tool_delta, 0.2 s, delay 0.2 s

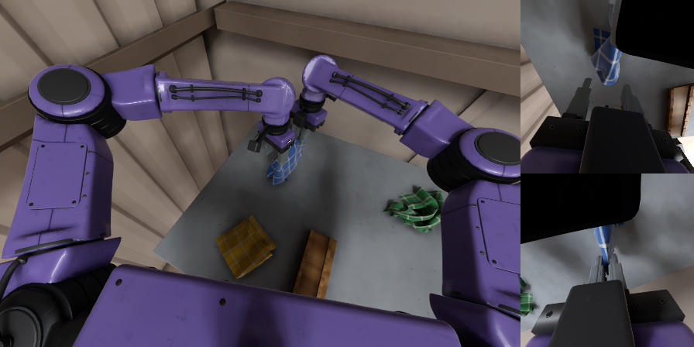R 135 449 443, -3 100 -3, -67 0 74, 11. L 47 448 368, 6 100 5, 66 0 -75, 50. Base. Head 9 56. Camera 601, 0 83 56, 100 0 0

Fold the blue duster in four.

R495461456501496480491 L491505469491505516499 E500499
